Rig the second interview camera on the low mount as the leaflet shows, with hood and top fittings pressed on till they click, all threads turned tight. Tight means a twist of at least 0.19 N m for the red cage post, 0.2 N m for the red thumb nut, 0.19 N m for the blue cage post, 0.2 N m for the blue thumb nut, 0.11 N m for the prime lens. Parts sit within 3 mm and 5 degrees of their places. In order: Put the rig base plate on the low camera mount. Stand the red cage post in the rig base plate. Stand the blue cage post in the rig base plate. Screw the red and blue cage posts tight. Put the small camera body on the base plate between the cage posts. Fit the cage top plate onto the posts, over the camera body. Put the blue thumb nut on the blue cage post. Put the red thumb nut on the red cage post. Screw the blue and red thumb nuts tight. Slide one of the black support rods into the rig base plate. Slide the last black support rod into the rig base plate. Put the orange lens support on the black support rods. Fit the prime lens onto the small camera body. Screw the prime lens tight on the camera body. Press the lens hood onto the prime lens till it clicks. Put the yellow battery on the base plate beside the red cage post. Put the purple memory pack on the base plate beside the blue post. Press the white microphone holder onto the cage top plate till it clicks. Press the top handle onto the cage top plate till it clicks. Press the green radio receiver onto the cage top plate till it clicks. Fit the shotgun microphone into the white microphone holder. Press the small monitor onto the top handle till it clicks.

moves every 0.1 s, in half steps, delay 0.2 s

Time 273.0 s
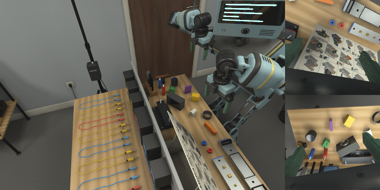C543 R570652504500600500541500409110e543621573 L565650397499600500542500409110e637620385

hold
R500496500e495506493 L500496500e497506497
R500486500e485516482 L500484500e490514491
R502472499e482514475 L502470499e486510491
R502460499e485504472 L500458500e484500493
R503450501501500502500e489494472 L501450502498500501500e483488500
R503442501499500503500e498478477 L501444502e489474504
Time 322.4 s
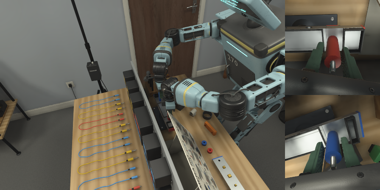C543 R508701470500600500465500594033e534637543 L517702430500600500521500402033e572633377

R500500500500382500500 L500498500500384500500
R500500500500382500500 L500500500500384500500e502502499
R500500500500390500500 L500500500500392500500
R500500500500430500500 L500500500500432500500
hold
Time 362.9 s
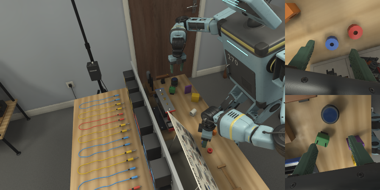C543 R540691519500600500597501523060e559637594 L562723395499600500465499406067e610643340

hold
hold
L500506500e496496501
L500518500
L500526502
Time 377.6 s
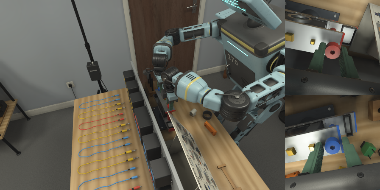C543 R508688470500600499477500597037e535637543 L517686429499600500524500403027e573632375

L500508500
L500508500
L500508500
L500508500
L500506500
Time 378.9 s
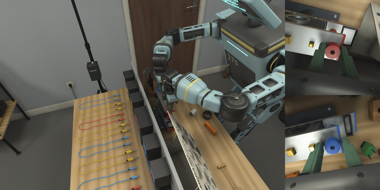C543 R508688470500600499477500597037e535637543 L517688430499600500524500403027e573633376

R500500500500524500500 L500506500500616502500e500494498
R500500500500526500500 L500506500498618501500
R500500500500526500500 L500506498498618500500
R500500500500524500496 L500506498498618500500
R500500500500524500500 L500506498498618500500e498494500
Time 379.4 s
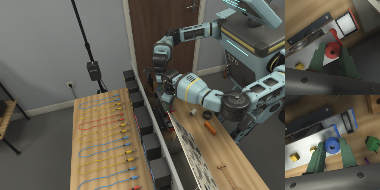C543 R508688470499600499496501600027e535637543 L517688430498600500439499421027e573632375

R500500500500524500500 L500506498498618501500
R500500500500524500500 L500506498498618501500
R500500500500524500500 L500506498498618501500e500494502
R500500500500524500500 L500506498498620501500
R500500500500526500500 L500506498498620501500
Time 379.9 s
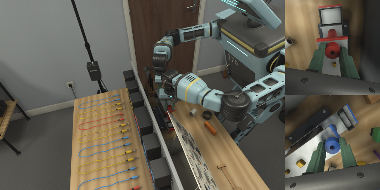C543 R508688470499600500520501598027e535638543 L517688430498600501404498529027e573631375

R500500500500526500500 L500506498498618501500
R500500500500524500500 L500506500498618501500e498494501
R500500500500524500500 L500506500498618500500
R500500500500524500500 L500506500498618500500
R500500500500524500500 L500506500498618500500
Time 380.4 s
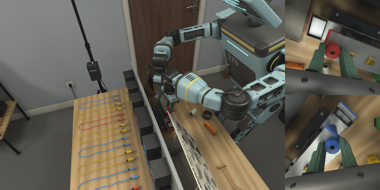C543 R508688470499600500541500591027e535639543 L517688430498600500472499596027e573630375

R500500500500516500510 L500506500498602501510e500496500
R500500500500466500500 L500506500500522500500
R500500500500414500500 L500504500502436500500
R500500500500390500500 L500498500502392500500e498500500
R500500500500384498500 L500498500500384500500
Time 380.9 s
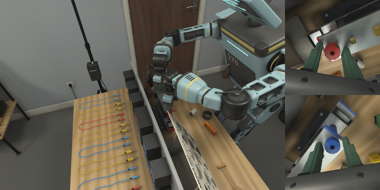C543 R508688470500600500535500594037e535639543 L517689430499600500533500594037e573630376

R500500500500384498500 L500498500500384500500
R498498500500384500500 L498498500502384500500e500502500
R500502500500384500500 L500500500502384500500
R500500500500384500500 L500500500502384500500
R500500500500384500500 L500500500502384499500e500502502
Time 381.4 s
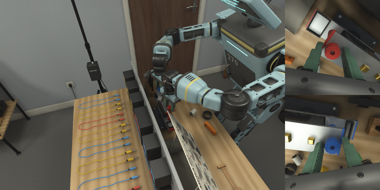C543 R508688470500600500426500568037e534636543 L517689430498600500425499566037e573630375

R500500500500384500500 L500500498500384498500
R500500500500384500500 L500500500500384500500
R500500500500386500500 L502502500502386500500
R500500500500384500500 L500500500502384500500e500502500
R500500500500384500500 L498500500502384500500
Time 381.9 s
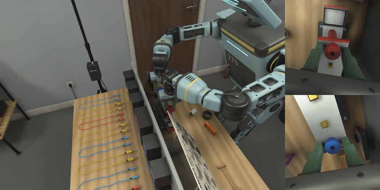C543 R507688470500600499406499467037e534634544 L517689430498600500406498466037e573632375

R500500500500384500500 L500500500502384500500
R500500500502384500500 L500500500502384499500e500504500
R500500500502384500500 L500500500502384499500
R500500500500384498500 L500498500500384500500
R500500500500384498500 L502500500500384500500e500504500
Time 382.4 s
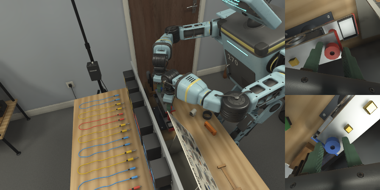C543 R508688470499600499485499401037e534633544 L517689429498600500486500401037e573633375

R500500500500384500500 L500500502502384500500
R500502500500384500500 L500500500502384500500
R500500500500394500500 L500500500502392500500
R500500500500434500500 L500500500502434500500e500500500
R500500500500476500500 L500500500500476500500
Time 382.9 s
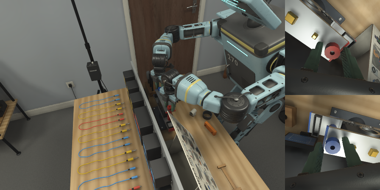C543 R508688470500600499578499438037e534632544 L517688430498600500580501440037e573635376

R500500500
R500500500500500500500
R500500500
R500500500500508500487 L500500500500508500487
R500500500500548500500 L500500500500548500500
R500500500500590500500e500496500 L500500500500592500500
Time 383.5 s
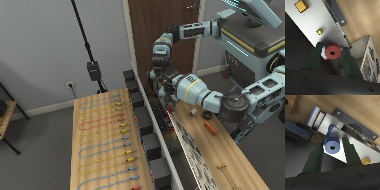C543 R508688470500600499585499447037e534632544 L517688430498600500586501449037e573635376

R500500500500612500500 L500500500498612500500
R500500500500616500500 L500500500498616500500
R500500500500616500496 L500500500498616500496e498490500
R500500500500616500500 L500500500498616500500
R500500500500616500500 L500500500498616500500
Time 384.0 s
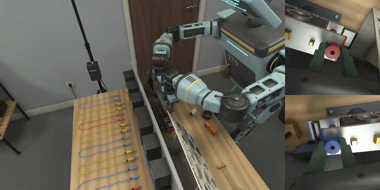C543 R508688470500600499513499401027e534632544 L517689430498600500514500401026e573633375

R500500500500616500500 L500500500498616500500e500492500
R500500500500616500500 L500500500498616501500
R500500500500616500500 L500500500498616501500
R500500500500616500500 L500500500498616501500e500492500
R500500500500616500500 L500500500498616501500
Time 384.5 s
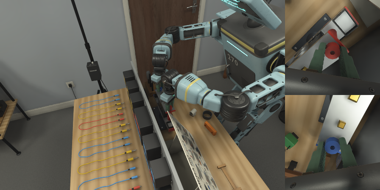C543 R508688470500600500418500442027e534634543 L517689430498600500419499441026e573632375

R500500500500616500500 L500500500498616501500
R500500500500616500500 L500500500498616501500e498494500
R500500500500616502500 L500500500498616501500
R500500500500616502500e500502500 L500500500498616501500
R500500500500616500500 L500500500498616501500
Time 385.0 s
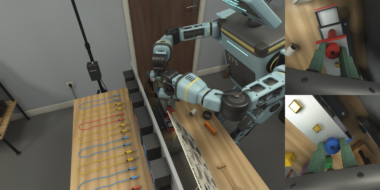C543 R507688470500600500411500545027e534636543 L517689430499600500410499543026e573631375

R500500500500614500500 L500500500498616501500
R500500500500616500500 L500500500498616500500e500492500
R500500500500616500500 L500500500498616500500
R500500500500616500500 L500500500498616500500
R500500500500600500510 L500500500500600500510
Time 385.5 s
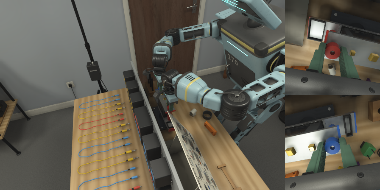C543 R507688470500600500497500600027e535638543 L517689430498600500495500600026e573630375

R500500500500520500500 L500500500500520500500e500494500
R500500500500434500500 L500500500500434500500
R500500500500392500500 L500500500500392500500
R500502500500384500500 L500502498500384500500
R500500500500384500500 L500500500502384500500e500500500
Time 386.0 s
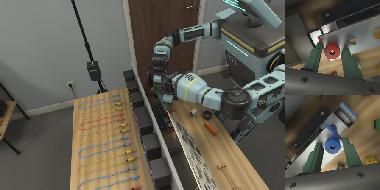C543 R507688470500600500514500599037e535638543 L517689430498600500513500599036e573630375

R500500500500384500500 L500500500502384500500
R500500500500384500500 L500500500500384500500
R500500500500386500500 L500500500500384498500e500502502
R500500500500386500500 L500500500502384499500
R500500500500384500500 L500500500502384500500
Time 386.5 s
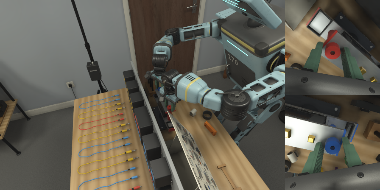C543 R508688470500600500426500568037e535636543 L517689429498600500425499566036e573631375

R500500500500384500500 L500502500500384500500e500504500
R500498500500384500500 L500498500502384500500
R500500500500384500500 L500498500502384500500
R500500500500384500500 L500500500502384500500e500502500
R500500500502384500500 L500502500500384500500
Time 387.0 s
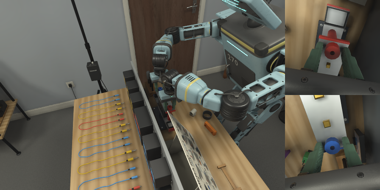C543 R507688470500600499410499457037e534634544 L517689430498600500411498455036e573632375

R500500500502384500500 L500500500502386499500
R500500500500384500500 L500500500502386499500
R500500500500384498500 L500500498502384500500e500502500
R500500500500384498500 L500500500500384500500
R500500500500384500500 L500498500502384500500
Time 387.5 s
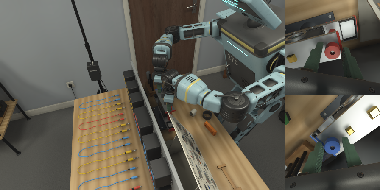C543 R507688470500600499495499400037e534633544 L517689429499600500497500400036e573634375

R500500500500384500500 L500502500502384500500e500508500
R500500500500392500500 L500500500502392500500
R500500500500432500500 L500500500500432500500
L500500500500476500500
hold
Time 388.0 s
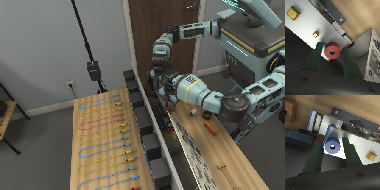C543 R508688470500600499582499443037e534632544 L517689429498600500583502445036e573635376

hold
R500500500500548500487 L500500500500548500488
R500500500500596500500e500496500 L500500500498596500500e500490500
R500500500500614500500 L500500500498614500500
R500500500500616500500 L500500500498616500495
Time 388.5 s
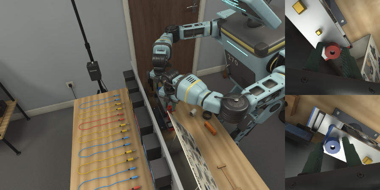C543 R508688470500600499570499428029e534632544 L517689430498600500571501430028e573635376

R500500500500616500500 L500500500498616500500e498492500
R500500500500616500496 L500500500498616500500
R500500500500616500500 L500500500498616500500
R500500500500616500500 L500500500498616500500e500490500
R500500500500616500500 L500500498498616501500
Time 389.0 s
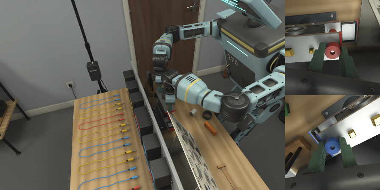C543 R508688470500600499481499402027e534633544 L517689430498600500482500402027e573633375

R500500500500616500500 L500500498498616501500
R500500500500616500500 L500500498498616501500
R500500500500616500500 L500500498498614501500e498490501
R500500500500616500500 L500500498498616501500
R500500500500616500500 L500500498498616501500
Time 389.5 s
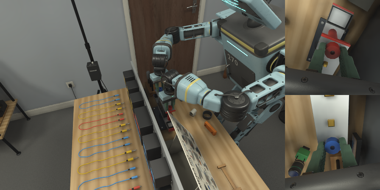C543 R508688470500600499402500482027e534635543 L517689430499600501402499480027e573631375

R500500500500616500500 L500500498498616501500
R500500500500616500500 L500500500498616501500e500492500
R500500500500616500500 L500500500498616501500
R500500500500616500500e500502500 L500500500498616501500
R500500500500616500500 L500500500498616501500
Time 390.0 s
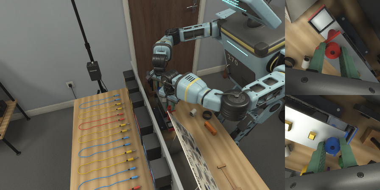C543 R507689470500600499437501578027e535637543 L517689430499600500436499577027e573630376

R500500500500614502500 L500500500498616500500e500492500
R500500500500614502500 L500500500498616500500
R500500500500600500510 L500500500498600500510
R500500498500522500500 L500500500500520500500
R500500500500434500500 L500500500500434500500e500498500
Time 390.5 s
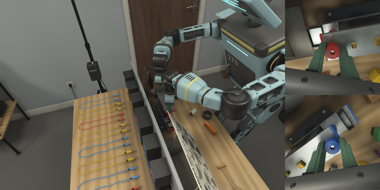C543 R507689470500600500538500593030e535639543 L517689430498600500536501593028e573630375

R500500500500392500500 L500500500500392500500
R500500500500384500500 L500500500502384500500
R500500500500384500500 L500500500502384500500e500502498
R500500500500384500500 L500500500502384500500
R500500500500384500500 L500500500500384500500
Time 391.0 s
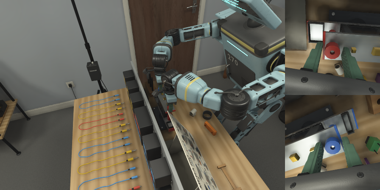C543 R507689470500600499482501598037e535638543 L517689430498600500480500598037e573630375

R500500500500384500500 L500500500500384500500e500502502
R500500500500386500500 L500500500502384500500
R500500500502386500500 L500500500502384499500
R500500500502384500500 L500502498502384499500e500502502
R500500500500384500500 L500500500502386500500
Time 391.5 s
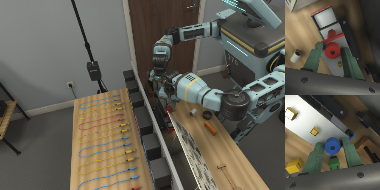C543 R507689470500600499402500521037e534635543 L517689430498600500402498518037e573632375

R500500500500384498500 L500498500500386500500
R500500500500384498500 L500500500500384498500
R500498500500384500500 L498500500502384500500e500502500
R500500500500384500500 L500502500502384500500
R500500500500384500500 L500500500502384500500
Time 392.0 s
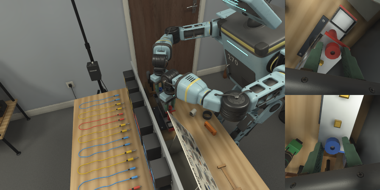C543 R507689470500600500436500423037e534633543 L517689429498600500437499422037e573633376

R500500500500384500500 L502500500502384500500e500504500
R500500500500384500500 L500500500502384500500
R500500500500384500500 L500498500502384499500
R500500500500386500500 L500500500502384499500e500506502
R500500500502392500500 L500500500500392500500
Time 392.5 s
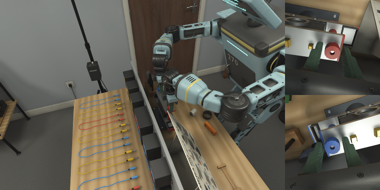C543 R508689470500600499538499407037e534632544 L517689429498600500539501408037e573634376

R500500500502432500500 L500500500500432500500
R500500500500476500500
hold
L500500500500500500500
hold
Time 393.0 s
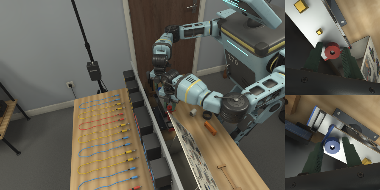C543 R507689470500600499585500447037e534631543 L517689429498600500586501449037e573635376

R500500500500508500487 L500500500500508500487
R500500500500548500500 L500500500500548500500
R500500500500590500500 L500500500498592500500
R500500500500610500500 L500500500498612500500e498488500
R500500500500616500500e500500500 L500500500498616500500
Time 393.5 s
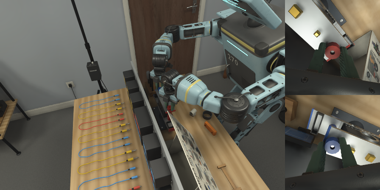C543 R507689470500600500562500421027e534632543 L517689430498600500563501422027e573635376

R500500500500616500496 L500500500500616500496
R500500500500616500500 L500500500498616500500
R500500500500616500500 L500500500498616501500
R500500500500616502500 L500500500498616501500e499490498
R500500500500616502500 L500500500498616500500
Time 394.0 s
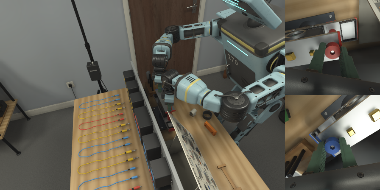C543 R507689470500600500460500408027e534633543 L517689430498600500461499408026e573633376

R500500500498616500500 L500500500498616500500
R500500500498616500500e502500500 L500500500498616501500e500492500
R500500500500616502500 L500500498498614501500
R500500500500616502500 L500500498498616501500
R500500500500616500500 L500500500498616501500e498494500
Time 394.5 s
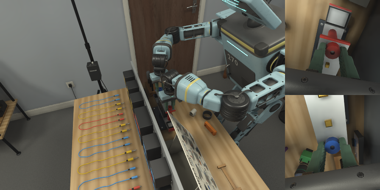C543 R508689470500600500400500492027e534634543 L517689430499600500400499490026e573631376

R500500500500616500500 L500500500498616501500
R500500500500616502500 L500500500498616501500
R500500500500616502500 L500500500498616501500e500494500
R500500500500616500500 L500500500498616500500
R500500500500616500500 L500500500498616500500
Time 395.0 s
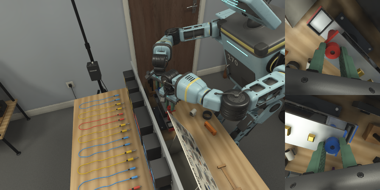C543 R508689470500600500446500584027e535637543 L517689430498600500444499583026e573630375

R500500500500616500500 L500500500500616500500e500494500
R500500500500616500500 L500500500498616500500
R500500500500600500510 L500500500498600500510
R500500500500520500500 L500500500500520500500
R500500500500434500500 L500500500500434500500e500498498
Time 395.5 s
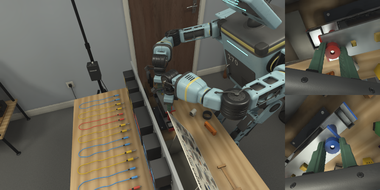C543 R508689470500600500545500589031e535639543 L517689430499600500543501590032e573630376

R500500500500392500500 L500500500500392500500
R500502500500384500500 L500500500500384500500
R500500500500384500500 L500500500502384500500e500502498
R500500500500384500500 L500500500502384500500
R500500500500384500500e498484501 L500500500500384500500
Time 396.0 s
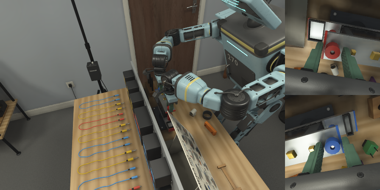C543 R508689470500600500462500592037e535638543 L517689430499600500460499592036e573630375

R500500500500384500500 L500500500500384500500
R500498500500384500500 L500500500502384500500e500502500
R500500500500384500500 L500502498502384500500
R500500500500384500500 L500500498502384500500
R500502500500386500500 L500500500502384499500e500504502
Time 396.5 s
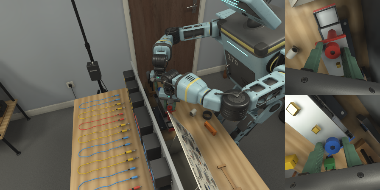C543 R508689470500600499402500520037e534635543 L517689430498600500402498518036e573631375

R500500500500386500500 L500500500500386498500
R500498500500384500500 L500500502500386500500
R500500500502384500500 L500500502502384500500e500504500
R500500500502384500500 L500500500502384500500
R500500500500384498500 L500500498502384500500
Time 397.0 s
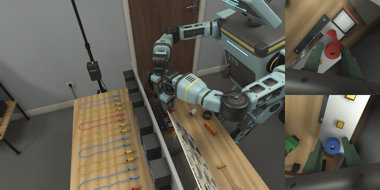C543 R507689470499600499444499417037e534633544 L517689430498600500446499416036e573633376

R500500500500384498500 L500500500502384500500e500504500
R500500500500384500500 L500500500502384499500
R500500500500384500500 L500500500502384499500
R500500500500384500500 L500500500500384500500e500506502
R500500500500392500500 L500500500500392500500
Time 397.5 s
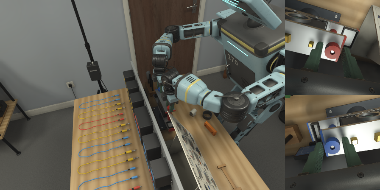C543 R508689470500600499547500412037e534632544 L517689429499600500549501413036e573635375

R500500500500432500500 L500500500502432500500
hold
L500500500500496500500
R500500500500500500500
hold
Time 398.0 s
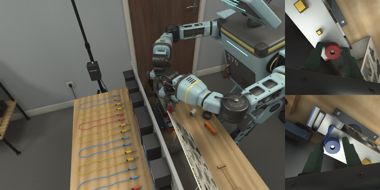C543 R508689470500600499585500447037e534632544 L517689429498600500586502449036e573635376

hold
R500500500500548500488 L500500500500544500488
R500500500500598500500 L500500500498588500500e500490500
R500500500500616500500 L500500500498606500500
R500500500500616500495 L500500500498606500495
R500500500500616500500 L500500500500606500500e500492498
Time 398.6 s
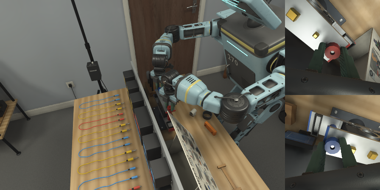C543 R507689470500600499552499415027e534632544 L517689430498600500558501418027e573634376

R500500500500618500500 L500500500500606500500
R500500500500616500500 L500500500498606501500
R500500500500616500500e500500500 L500500500498606501500
R500500500500616500500 L500500500498606500500
R500500500500618500500 L500500500498606500500e498490500
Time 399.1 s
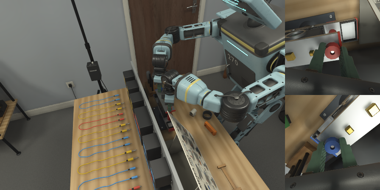C543 R507689470500600500449500414027e534633543 L517689430498600500464499407027e573633375

R500500500500618500500 L500500500498608501500
R500500500500616500500 L500500500498606501500
R500500500500616500500 L500500500498606501500
R500500500500618502500 L500500500498606501500e500490500
R500500500500618502500 L500500500498606500500
